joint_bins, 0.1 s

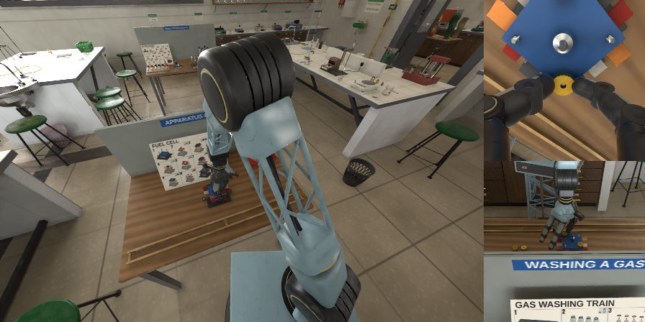R joints -43 30 -14 120 14 31 48, 533 289 892, 0 0 -100, 87 -49 -1, 18, tips 0 -23 175, 30 112 167, 0 18 177, -30 112 167. Torso joints 492. Camera 20 201 1644, 69 -2 -73, -3 -100 0

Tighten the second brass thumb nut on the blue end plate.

117 130 115 128 141 129 157 5 128 125 130 128 128 128 128 132 131 128 128 128 128
